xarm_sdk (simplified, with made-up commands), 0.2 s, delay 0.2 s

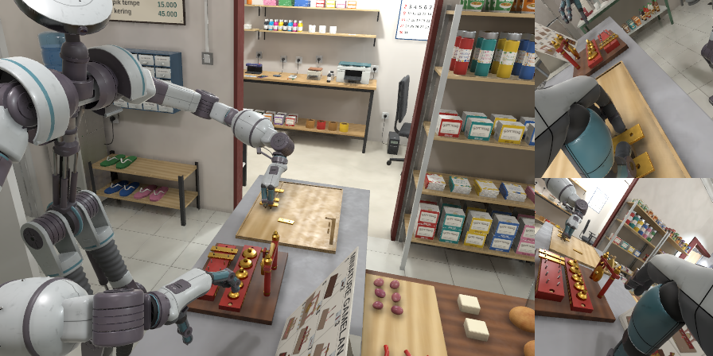R 620 -355 994, 22 43 -87, 37 79 49, 119, tips 21 -14 152, 30 130 154, 6 130 154. L 553 375 879, 0 -4 -100, -5 100 -4, 7, tips 24 -36 133, 27 -74 135, 9 -54 92. Base. Camera 909 -969 1620, -24 88 -41, 96 28 4
right.set_servo_cartesian([619.9, -355.3, 993.9, 150.9, 0.5, 154.4])
right.set_gripper_position(850)
right.move_thumb(21.3, -13.6, 151.9)
right.move_index(29.9, 129.6, 153.6)
right.move_middle(5.8, 130.3, 154.5)
left.set_servo_cartesian([553.2, 374.9, 879.0, -177.5, -0.3, -177.0])
left.set_gripper_position(50)
left.move_thumb(23.9, -36.2, 133.0)
left.move_index(26.7, -73.5, 135.4)
left.move_middle(8.9, -53.8, 92.3)
base.move(0.0, 0.0, 0.0)

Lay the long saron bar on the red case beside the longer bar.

right.set_servo_cartesian([620.0, -355.0, 994.0, 151.0, 0.5, 154.4])
right.move_thumb(21.2, -13.5, 151.9)
right.move_index(30.0, 129.5, 153.6)
right.move_middle(5.7, 130.2, 154.5)
left.set_servo_cartesian([552.9, 374.8, 882.5, -177.3, -0.4, -177.0])
left.set_gripper_position(0)
left.move_thumb(25.0, -44.2, 130.5)
left.move_index(28.3, -66.1, 131.7)
left.move_middle(9.0, -53.9, 86.0)
base.move(0.0, 0.2, 0.0)
